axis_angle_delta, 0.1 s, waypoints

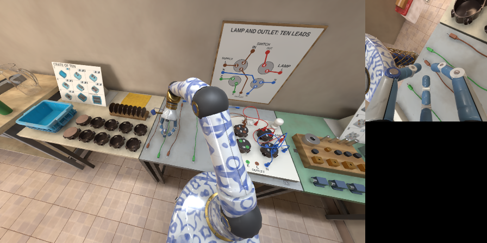R 359 335 137, -59 12 -80, 81 5 -59, 24, tips 0 -20 147, 17 10 147, -17 10 147. Base. Head 12 52. Camera 14 167 716, 61 12 -78, 20 -98 0

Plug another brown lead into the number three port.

position: -0.9 -1.8 0.2; rotation: -0.77 0.56 0.29 8.5; gripper: 2.4; thumb: 0.0 -0.1 0.0; index: 0.0 0.0 -0.1; middle: 0.0 0.0 0.0
base: 0.0 0.0 0.0
